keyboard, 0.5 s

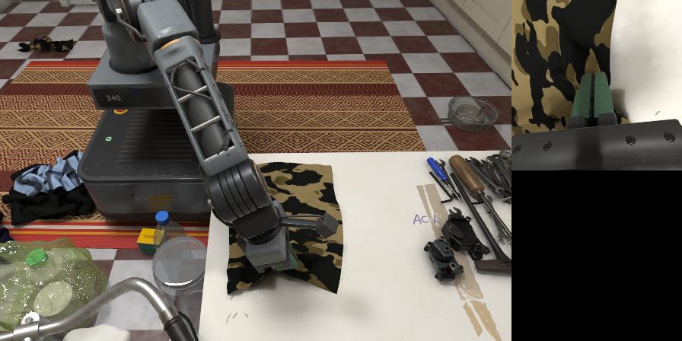R 43 540 294, 38 92 -7, -4 -6 -100, 2. Camera 983, -1 73 69, 100 1 0

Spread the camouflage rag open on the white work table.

> d5 r64 w66 k8 q1 x2
